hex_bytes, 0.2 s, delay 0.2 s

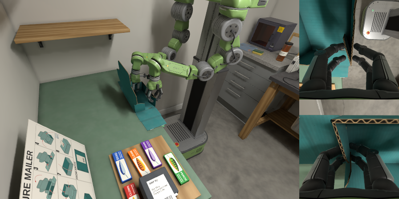R -95 710 957, -14 99 -7, 47 1 -88, 0, tips 18 -7 146, 18 6 145, -18 6 145, -18 -8 146. L 53 669 827, 0 100 0, 89 0 46, 19, tips 18 18 146, 18 -17 145, -18 -16 145, -18 17 146. Base. Camera 1550, 3 64 77, 100 -4 0

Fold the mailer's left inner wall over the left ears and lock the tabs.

800800800800800800FF38008008008008008008008008008008008008018047FD800800800BDF800800800800800800800800800800800800800800800
